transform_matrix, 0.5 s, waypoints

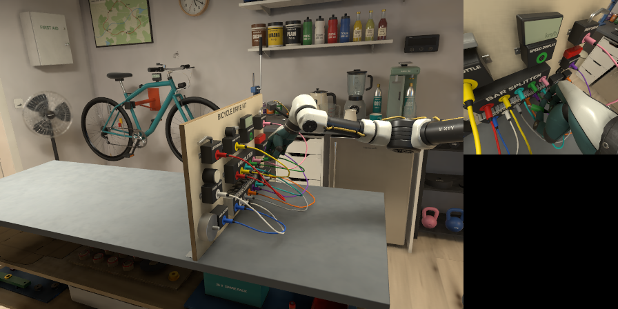R 472 -638 203, 39 22 -89, 16 -97 -17, 1, tips 18 34 106, 19 56 108, 6 45 63, -10 43 56, -22 42 51. Base. Camera 672 433 560, -7 -96 -29, -100 8 -5
matrix: 0.905 0.157 0.395 0.472 0.072 -0.972 0.222 -0.638 0.419 -0.172 -0.892 0.203; gripper: 0.001; thumb: 0.018 0.034 0.106; index: 0.019 0.056 0.108; middle: 0.006 0.045 0.063; ring: -0.010 0.043 0.056; little: -0.022 0.042 0.051
base: 0.000 0.000 0.000

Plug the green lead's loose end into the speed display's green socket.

matrix: 0.849 -0.244 0.469 0.458 -0.202 -0.969 -0.139 -0.659 0.489 0.024 -0.872 0.228; gripper: 0.000; thumb: 0.018 0.040 0.104; index: 0.019 0.051 0.105; little: -0.021 0.042 0.051
